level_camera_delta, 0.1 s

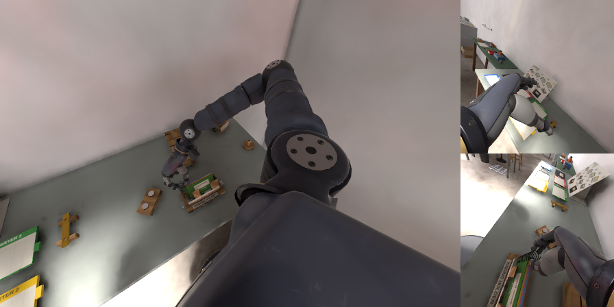R -192 538 275, 14 97 -22, -91 4 -42, 18, tips 15 30 124, 24 62 126, 6 63 125, -10 41 61, -21 40 55. L -477 201 -243, -22 43 88, 97 17 16, 96, tips 15 12 123, 21 -106 124, 4 -106 125, -13 -107 122, -28 -104 102. Base. Head -57 52. Camera 1490, 0 78 62, 100 0 0

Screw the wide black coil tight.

R501500499504529494485t501511496i499494498m500495498r500500498l500500498 L500500500 B500500500 E501500
